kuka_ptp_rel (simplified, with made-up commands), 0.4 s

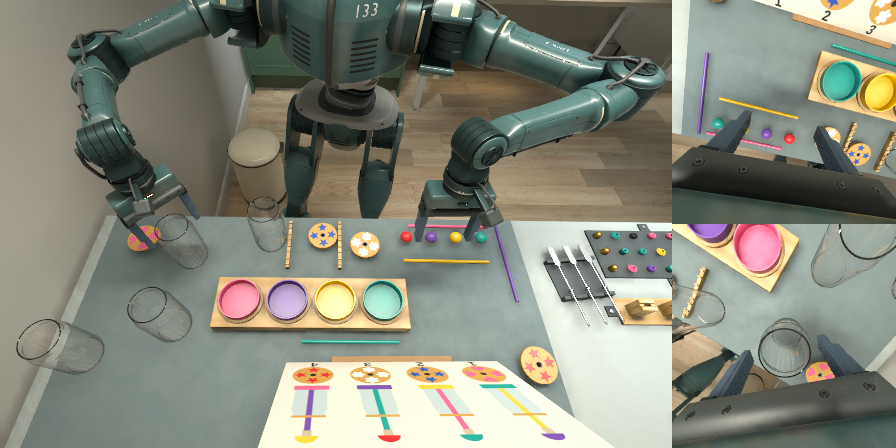R joints 72 51 -69 97 82 -88 -15, 499 -237 144, 9 15 -98, 85 -52 0, 89. L joints 93 71 -93 126 -99 85 -110, 393 292 164, 17 5 -98, 26 -97 0, 88. Torso joints 416. Base. Camera 770 156 726, -52 -11 -84, -24 97 2

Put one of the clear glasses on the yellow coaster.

R: PTP_REL {A1 -2.86, A2 -0.24, A3 -0.96, A4 -0.67, A5 -2.07, A6 3.05, A7 -0.61}
R: GRIP(85.1)
